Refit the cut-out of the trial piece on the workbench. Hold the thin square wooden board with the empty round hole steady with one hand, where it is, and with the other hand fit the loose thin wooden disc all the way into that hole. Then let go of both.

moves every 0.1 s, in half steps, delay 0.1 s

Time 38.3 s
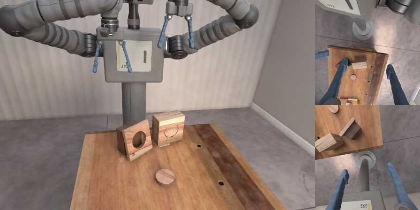C527 R456570445500600500402500482124e375525433 L520546462500600500598500518124e595513481

hold
R507504489500504498500 L498512482498502500500
R518508472500510498490 L498528456494504501497
R530514453500520496500 L495548424488508501500
R537518440497526494488 L495564400484512501496
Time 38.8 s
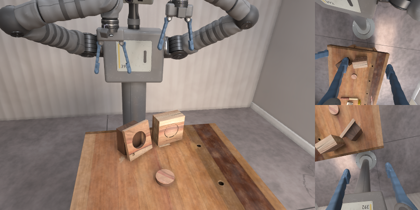C527 R457571443501600500401501485114e376525433 L520549458500600499598501517121e595514481

R540520436497532492500 L494572388478514502500
R540522436495534490489 L493576380476516502496
R538522436495534490500 L491576378472518503500
R537522440495534490489 L491578376472518503497
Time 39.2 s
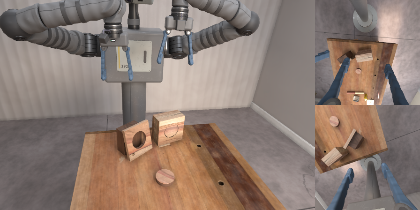C527 R463574433505600499400505502091e379528431 L519560441498599488600503510113e595519476

R535522443497536490500 L491576376470520505500
R535524447497536490488 L493578376468520505496
R533524447497536490500 L493576376466522505500
R534528449495534490489 L493576376466522503496
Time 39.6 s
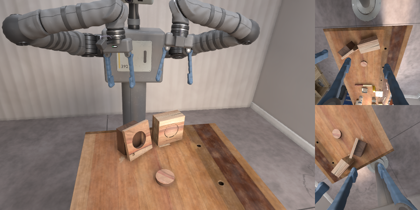C527 R469578424509600496403510521068e382531428 L518572421494596474600505498106e596528471

R532528449495534488500 L491576376466522503500
R534532451495534488489 L491576376466522503496
R532534453497536490500e517540484 L491578378466520503500
R532540453497536490490 L491582380466520505496
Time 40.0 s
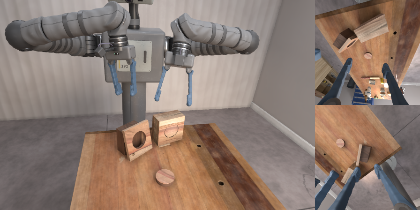C527 R474582416513599491409516538046e384536426 L516584402489590459599506485098e596538467

R530544455497536490500 L489586382468520505500
R528550457495534490500 L490590386468520505500e497590484
R525552464495530492500 L488594393470520503500e493592485
R522556472497528492500 L487598401472518503500
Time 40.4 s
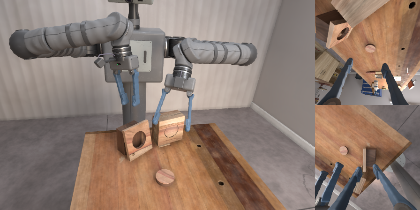C527 R479589409516598487419520555036e387542424 L514598384482582446596504474094e596550464

R518556478497524492500 L486600413474516502500
R513552485497520494500 L485600427478514502497
R509540489498514496500 L489592445480512502497
R506526495 L490582461484508503500
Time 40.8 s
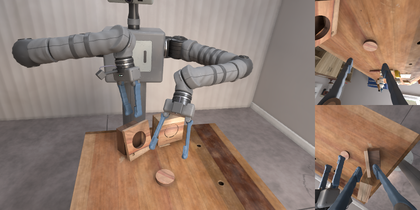C527 R482598406517597484428524565036e388549423 L512613370476575438594501465094e594563462

R504512498500504498500 L492560475488506503497
R502506500 L495538486
R500502500
hold
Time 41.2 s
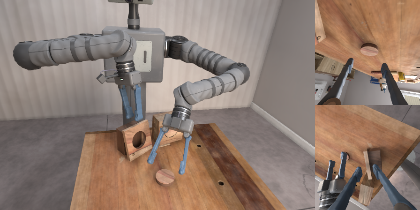C527 R482600405518597483430524567036e389551422 L511623366473571435592500462091e593572462

hold
hold
R504520498500500500497 L500520500500500500496
R505536493500500500491 L500538500500500500485
R507548493 L500550500
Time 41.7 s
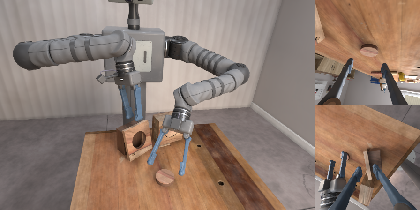C527 R482601405518597483430525567036e389552422 L511624366473570434592500462091e593572462

R507544493 L500546500
R508532495 L500534500
R506520495 L500522500
R504510498
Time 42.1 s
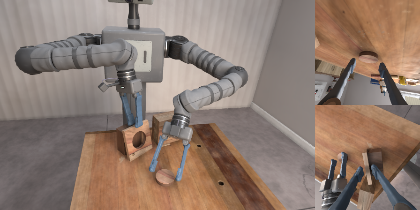C527 R483608404518597483430524567027e389556422 L511631366473570435592500462076e592576462

hold
R500502500
R500500500500500500474 L500500500500500500460
L500500500500500500460
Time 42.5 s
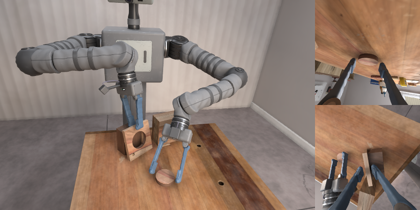C527 R484609404518597483430524567027e390556422 L511632366473571435592500462076e592577462

R500502500 L500500500500500500460
hold
L500500500500500500460
L500502500500500500490
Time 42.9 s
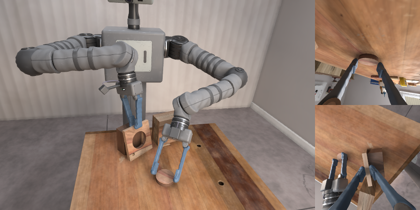C527 R484609404518597483430525567013e390556422 L511632366473571435592500462062e592577462

L500500500500500500490
L500500500500500500490
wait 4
L500486500506498501500
L500472502512496505500
L498462502521492510500
L499460506530488515500
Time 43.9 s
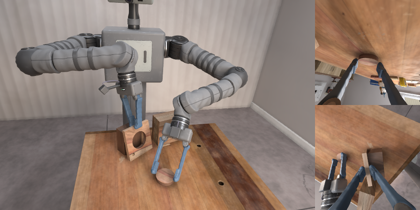C527 R484609404518597483430525567013e390556422 L511631366473572436593502462061e592576462

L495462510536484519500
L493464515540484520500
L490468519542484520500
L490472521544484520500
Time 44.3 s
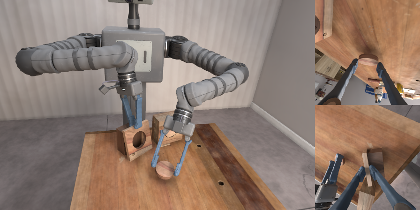C527 R484609404518597483430525567013e390556422 L511625367470579447594516471061e590570459

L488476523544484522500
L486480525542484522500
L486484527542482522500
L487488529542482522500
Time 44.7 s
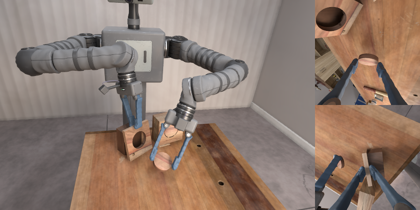C527 R484609404518597483430525567013e390556422 L509621371464586464593532485061e588567457

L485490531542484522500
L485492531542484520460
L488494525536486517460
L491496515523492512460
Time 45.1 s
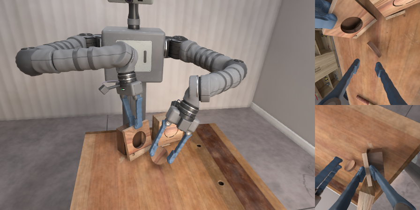C527 R484609404518597483430525567013e390556422 L507619375457588480589545503052e585566455

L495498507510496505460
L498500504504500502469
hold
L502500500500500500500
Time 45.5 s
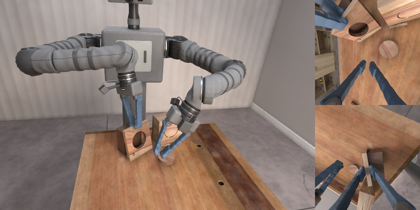C527 R484609404518597483430525567013e390556422 L505618377453587487587548511012e584567454

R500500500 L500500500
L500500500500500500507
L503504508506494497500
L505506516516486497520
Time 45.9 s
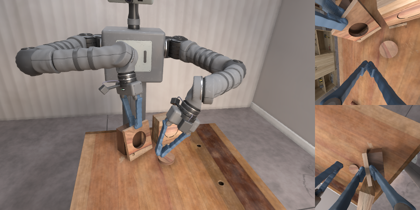C527 R484609404518597483430525567013e390556422 L506618377453587487587548511000e584566454

L508510523524478494500
L510510527529474491519
L512510527533470491500
L512510527535468491517
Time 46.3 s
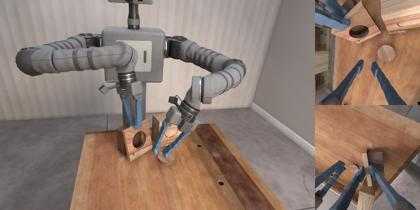C527 R484609404518597483430525567013e390556422 L507620380456590492586544524035e584565453

L510510527535468491500
L508510527535468491517
L508508525535468489500
L510508525535468489518
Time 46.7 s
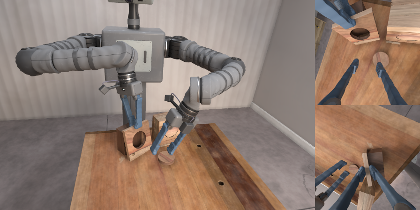C527 R484609404518597483430525567013e390556422 L508621385461592502582533546068e582563452

L510508525535468489500
L508510527535468491508
L508510527533470491500
L508508525531472491500
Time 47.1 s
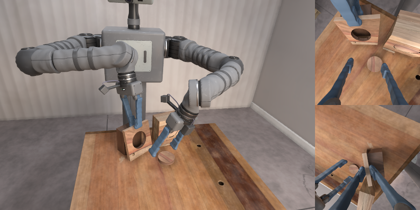C527 R484609404518597483430525567013e390556422 L510623389465593514574518565092e579562450

L508508523527476492500
L508508521522480494500
L505506516516486497500
L505504512
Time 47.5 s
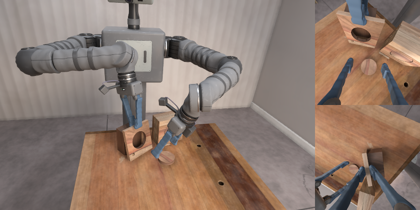C527 R484609404518597483430524567013e390556422 L511624393467591523564504577092e577562448

hold
hold
hold
hold
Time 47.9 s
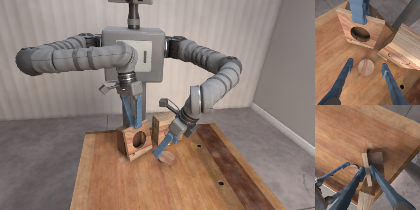C527 R484609404518597483430524567013e390556422 L512624394466591526561500579092e577562449

L500520500500500500495
L500536500500500500484
L500548500
L500544500
L500532500
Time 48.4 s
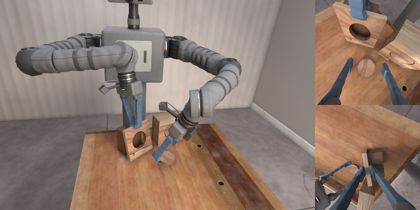C527 R484609404518597483430524567013e390556422 L512629394466591526561500579092e577564449

L500522500
hold
hold
hold
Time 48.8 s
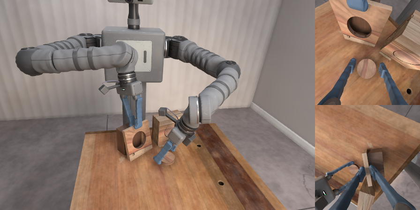C527 R484609404518597483430524567013e390556422 L512633394466591526561500579076e576567449

L500500498500500500460
L500500498500500500460
L500500500500500500460
L500500500500500500460
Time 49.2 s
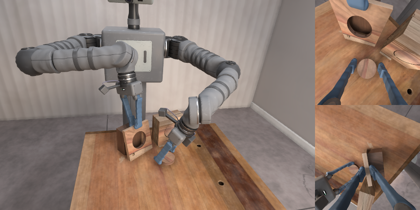C527 R484609404518597483430524567013e390556422 L512633394466591526561500579063e576567449

L500500500500500500490
L500500500500500500490
L500500500500500500490
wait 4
L500488500506496499500
L500478502512490499500
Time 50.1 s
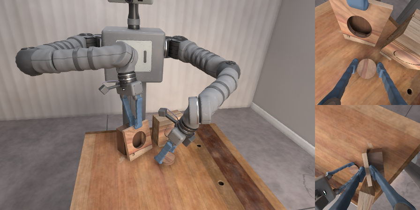C527 R484609404518597483430524567013e390556422 L512633394466590526561500579062e576567448

L498470502520482498500
L498470502528476497500
L496470500534472499500
L496472500538470499500
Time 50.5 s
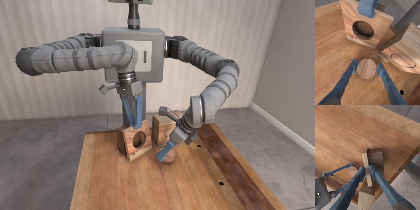C527 R484609404518597483430524567013e390556422 L512629394464588532553491584062e574565447

L494474501538470499500
L492476501538470497500
L490476499538470497500
L490478499538470497500
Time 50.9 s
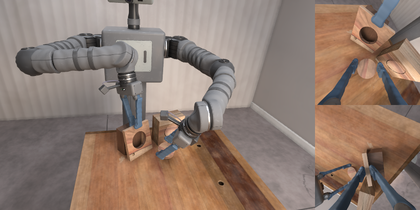C527 R484609404518597483430524567013e390556422 L511625394459580544539472588062e568564444

L490480499538468499500
L488482497538468499500
L488484497538468499500
L484484495538470499500
